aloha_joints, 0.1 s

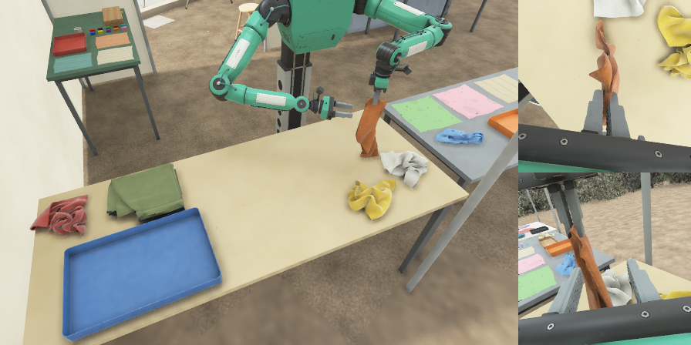R joints 34 48 -63 114 -162 0 -147, 558 -57 1077, 53 85 -5, 85 -53 -1, 55. L joints 82 25 -84 98 83 -94 128, 572 50 1112, -1 0 -100, 82 -57 -1, 6. Torso joints 790. Base. Camera 1498 -800 1870, -66 23 -72, 34 94 -2
[1.432, 0.429, -1.461, 1.705, 1.457, -1.637, 2.230, 0.05, 0.591, 0.840, -1.103, 1.987, -2.827, 0.000, -2.563, 0.50, 0.790, 0.000, 0.000, 0.000]

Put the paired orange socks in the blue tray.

[1.459, 0.378, -1.463, 1.604, 1.473, -1.636, 2.209, 0.02, 0.592, 0.840, -1.104, 1.988, -2.827, 0.001, -2.562, 0.50, 0.789, 0.000, 0.000, 0.000]
